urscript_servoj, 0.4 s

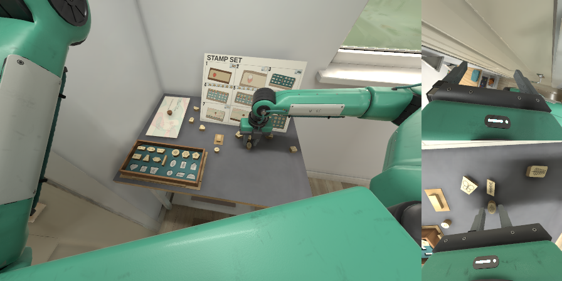R joints 88 59 -101 123 -98 80 -100, 469 -263 36, 0 0 -100, -26 -96 0, 31. L joints 117 -16 3 80 -141 -113 -74, 238 294 767, -38 76 -52, 68 -15 -72, 110. Torso joints 543. Base. Head -12 52. Camera 128 -18 547, 60 -13 -79, -21 -98 0
servoj([1.5360, 1.0297, -1.7554, 2.1485, -1.7089, 1.3996, -1.7429]) # right
rq_move(183) # right
servoj([2.0497, -0.2778, 0.0574, 1.3989, -2.4540, -1.9661, -1.2866]) # left
rq_move(0) # left
set_torso([0.543])
set_base([0.000, 0.000, 0.0000])
set_head([-0.2148, 0.9077])

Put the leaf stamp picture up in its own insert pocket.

servoj([1.5093, 1.0253, -1.7665, 2.1391, -1.7377, 1.3774, -1.7415]) # right
rq_move(220) # right
set_base([0.000, 0.000, 0.0005])
